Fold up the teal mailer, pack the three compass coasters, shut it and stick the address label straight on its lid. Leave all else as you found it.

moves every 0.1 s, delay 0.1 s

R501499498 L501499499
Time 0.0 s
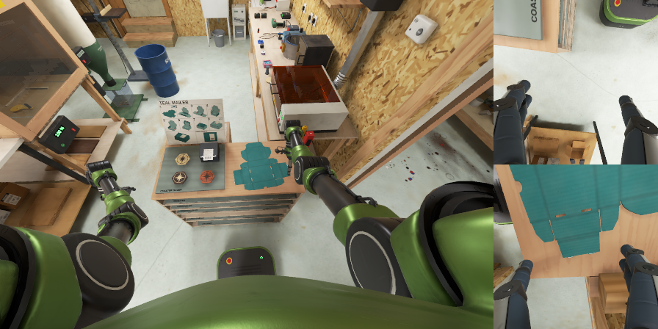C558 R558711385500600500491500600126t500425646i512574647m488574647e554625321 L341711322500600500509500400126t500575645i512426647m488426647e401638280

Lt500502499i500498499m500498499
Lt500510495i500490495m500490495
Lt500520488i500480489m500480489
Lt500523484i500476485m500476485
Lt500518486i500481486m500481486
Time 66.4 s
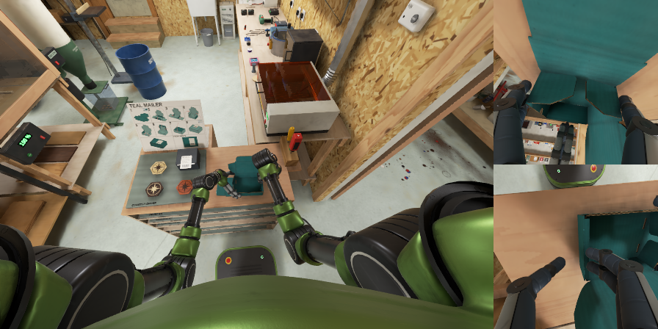C558 R524703352486599506401486493030t500476646i512523647m488523647e546656267 L483713349565576503487507599126t500574645i512427647m488427646e442657245

R501500499
R501500499
hold
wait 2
Rt500492500i500509500m500508500
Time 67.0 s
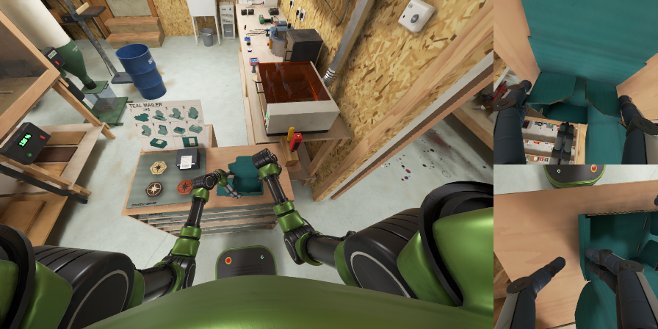C558 R524703352486599506401486493030t500476646i512523647m488523647e546656267 L483713349565576503487507599126t500574645i512427647m488426646e442657245

Rt500483500i500517500m500516500
Rt500476500i500524500m500524500
Rt500474500i500526500m500527500
Rt500474499i500527499m500527499
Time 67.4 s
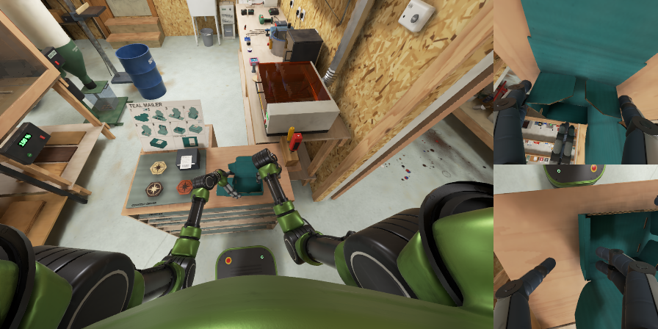C558 R525703352486599506401486493068t500457646i512542647m488542647e546656267 L483713349565576503487507599126t500574645i512427647m488426646e442657245

Rt500474499i500527499m500527499
Rt500476496i500527495m500527495
Rt500473489i500527489m500527489
Rt500472483i500528484m500528484
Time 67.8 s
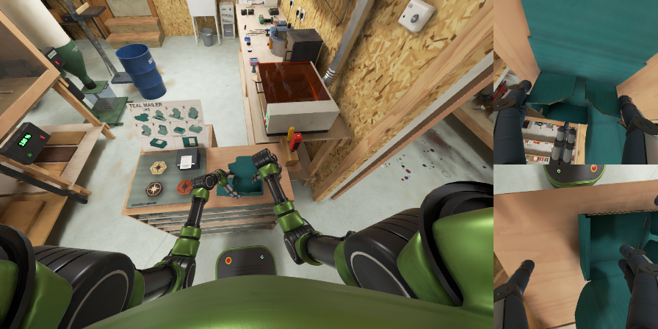C558 R524703352486599506401486493126t500425644i512576645m488576645e546656267 L483713349565576503487507599126t500574645i512427647m488426646e442657245

Rt500476484i500523485m500523485
Rt500486490
Ri500506496
R503497499501491502500 L497496500
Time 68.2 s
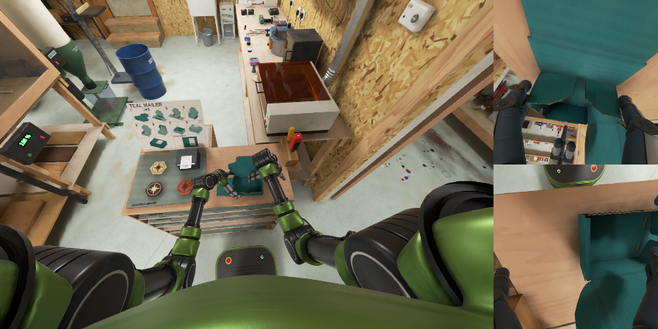C558 R524703352486599506401486493126t500399628i512600630m488601629e546656267 L483713349565576503487507599126t500574645i512427647m488426646e442657245

R506493499503478504500 L493491502500499500500
R510490499504466507500 L485480502500495500500
R512489499505460508500 L478468502500490500500t500499500m500502500
R512491499506460508500 L475468500496484500500t500490500i500509500m500510500
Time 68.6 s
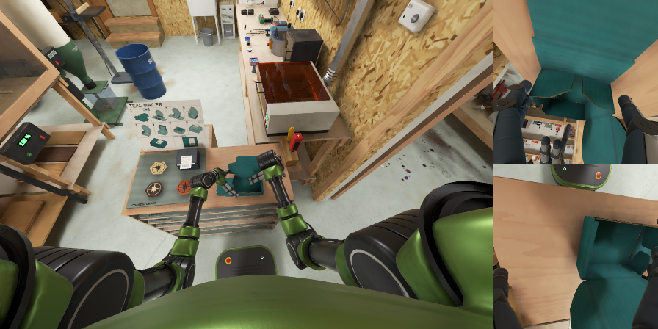C558 R526702352479598503407481468126t500399628i512602629m488602629e548656264 L480710350565576504484508598126t500574645i512427647m488426646e442657245

R511494500507464509500 L477477498490479499500t500488500i500511500m500513500
R510500502509467511500 L480490498485475498500t500489500i500511500m500512500
R509506505511467515500 L482497498482473498500t500489500i500510499m500512500
R510511506513466518500 L482499498481473498500t500489500i500510499m500512500
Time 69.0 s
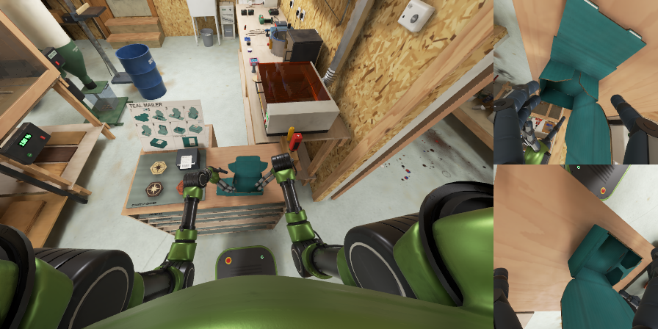C558 R529700353467595500431476431126t500399628i512602629m488602629e551657258 L472703350564576511462519590104t500561646i512439647m488441647e442657242

R510513507515466520500 L482499498481473498500t500489500i500511500m500512500
R500516507517473519500 L483499498481473498500t500489500i500512500m500512500
R483520507517483515500 L483499498480472498500t500489500i500512500m500512500
R467523506517491512500 L483499497480472498500t500489500i500512500m500512500
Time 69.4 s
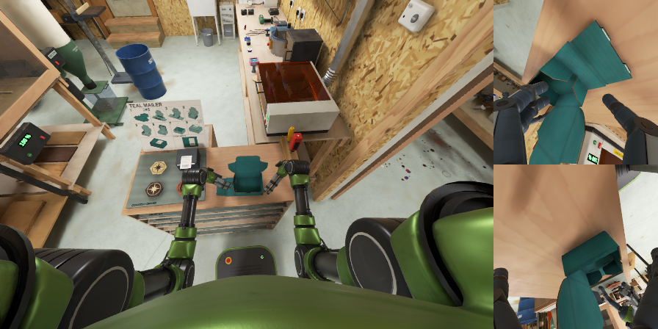C558 R530705355448585499466478408126t500399628i512602629m488602629e552657253 L466703350562577514437538568076t500548646i512453647m488455647e442657243

R457524506517496511500 L482499497480472498500t500489500i500512500m500511500
R456523502513494509500 L482499497481473498500t500494500i500505500m500505500
R459521496508490506500t500499500i500499501m500499501 L482499498481473498500t500495500i500505500m500504500
R468515492504490502500t500502501 L483499498481473498500
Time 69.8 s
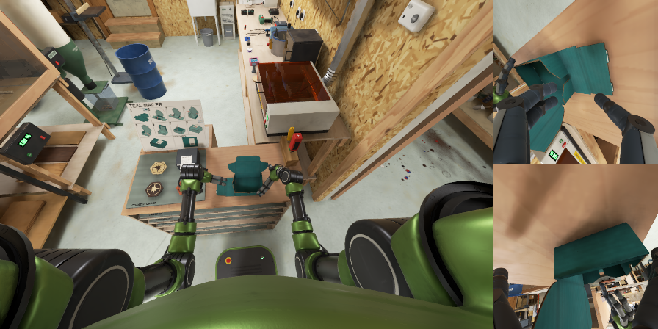C558 R517712357438578508476491403126t500398628i512602629m488602629e552657250 L461702349559579516422552535054t500537646i512464647m488466647e442657247

R479509491501493501500t500505505i500497503m500497503 L483499498480473498500t500491498i500507499m500507499
R490504491t500505504 L486499498484479499500t500496499i500502499m500503499
R497500491 L491499498490487499500t500499500i500501500m500499500
R501498491t500502501i500498501m500498501 Lt500503501
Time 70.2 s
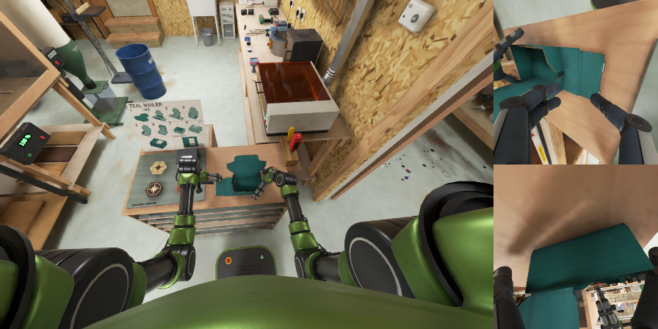C558 R511716355437577504483492402126t500402632i512600631m488600631e552657250 L455702349556581517418557500044t500530645i512469646m488471646e441657253

R503496491t500502501i500498501m500498501 Lm500498501
R504496492t500503501i500498501m500498501
R504497494t500504502i500494502m500495502
R504497496t500509506i500490505m500490506
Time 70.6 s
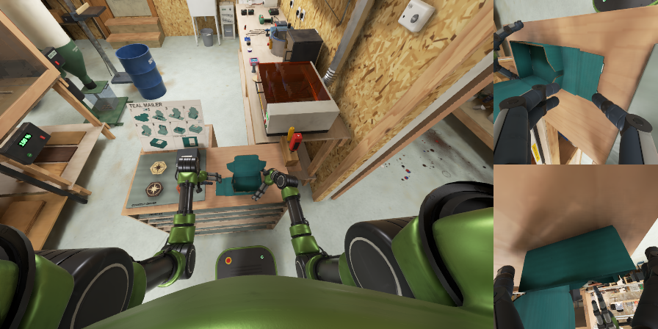C558 R511715352437577504483492402126t500406633i512597633m488597633e552657247 L455702349556581516418558497048t500533646i512468646m488468647e441656254

R504497496t500511507i500490506m500490506
R504497496t500513509i500489508m500490507
R504497496t500506504i500488508m500487508
Rt500510506i500487508m500487508
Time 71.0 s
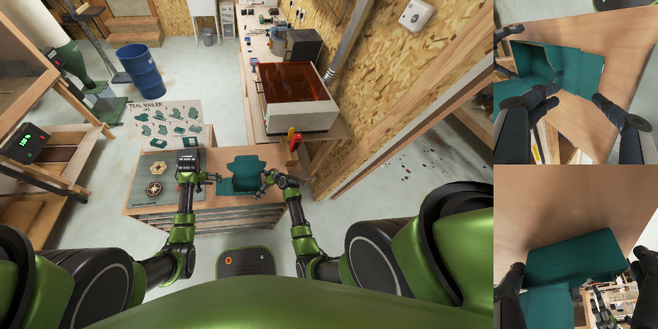C558 R513714351436577505483492402126t500418641i512585640m488585640e552657246 L455702349556581516418558497048t500533646i512468646m488468647e441656254

R503498497t500507504i500493504m500494504
R503498498500499500500t500513503i500489503m500490503
R505498500501497500500t500508501i500487501m500487501
R504498501501496500500t500498500i500501500
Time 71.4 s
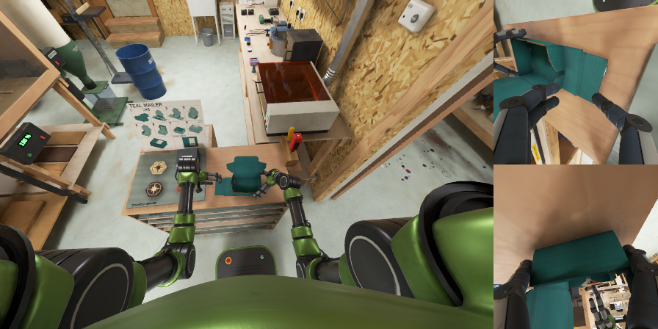C558 R514713351436577504484492402126t500428646i512572646m488573646e552657245 L455702349556581516418558497048t500533646i512468646m488468647e441656254

R503499501t500508503i500496502m500494503
Rt500523506i500487504m500489505
Rt500534506i500476505m500481506
R500500499t500528504i500481504m500478505
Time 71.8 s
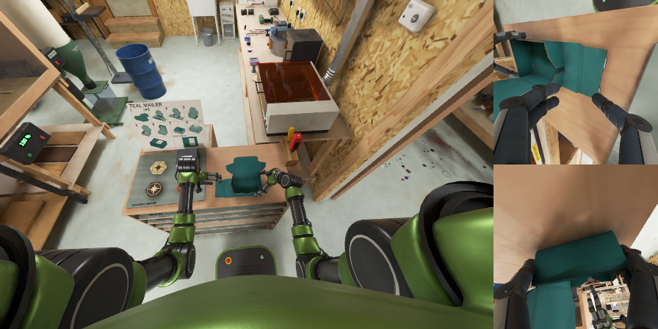C558 R515713351436577503487493401119t500432647i512567648m488570647e552657246 L455702349556581516418558497048t500533646i512468646m488468647e441656254

R500503499t500527503i500481503m500477504
hold
R500503499m500476504
hold
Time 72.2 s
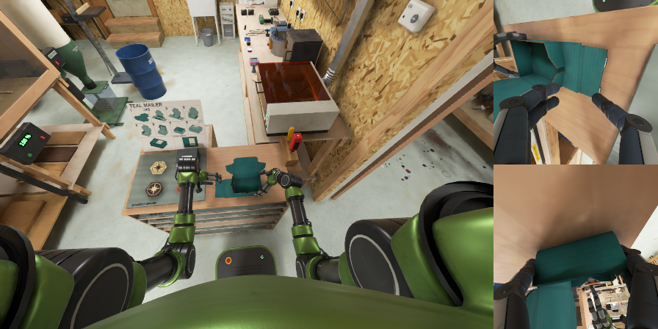C558 R515714351436577503487493401116t500434647i512566648m488569647e552657247 L455702349556581516418558497048t500533646i512468646m488468647e441656254

hold
R500494498 L497509493500498500500
R500486498 L494519488500496501500
R500479499 L495526487
R500478499 L499525492500497500500t500502500i500498500m500498500
